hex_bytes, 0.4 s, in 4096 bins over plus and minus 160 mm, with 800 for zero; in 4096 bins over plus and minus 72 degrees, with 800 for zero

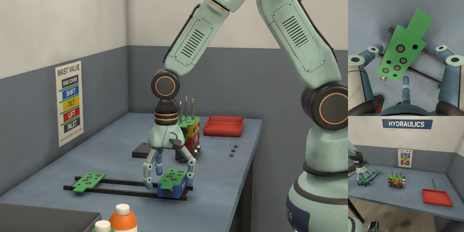R -21 462 1318, 0 100 0, -98 0 21, 107, tips 0 -62 147, 53 31 146, -53 31 146. Base. Camera 505, 0 22 98, 100 0 0

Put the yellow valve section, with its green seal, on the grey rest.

6C98263DE8008008003FD800800800800800800800800800800800800
